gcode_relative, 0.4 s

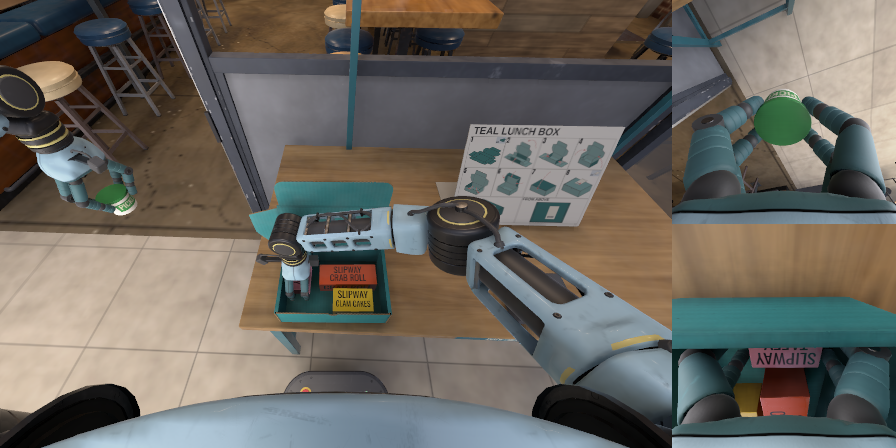R 392 97 805, 1 0 -100, 100 -1 1, 87, tips 19 -51 131, 19 52 131, -19 51 131, -19 -50 131. L 479 482 1039, 0 0 -100, -93 38 0, 38, tips 18 25 131, 19 -28 131, -19 -28 131, -19 26 131. Base. Head 0 54. Camera 127 3 1431, 58 0 -81, 0 -100 0

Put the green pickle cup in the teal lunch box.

T1 G91 G1 X-1.0 Y0.0 Z4.3 A0.0 B0.0 C0.0 S85.8
T1 M100 (thumb) 0.0 1.0 0.1
T1 M100 (index) 0.0 -1.7 0.0
T1 M100 (middle) 0.0 -1.7 0.1
T2 G91 G1 X0.0 Y0.0 Z0.0 A0.0 B0.0 C0.0 S22.9
T2 M100 (thumb) -0.3 0.9 1.2
T2 M100 (index) -2.0 -0.8 1.4
T2 M100 (middle) -2.0 0.0 0.6
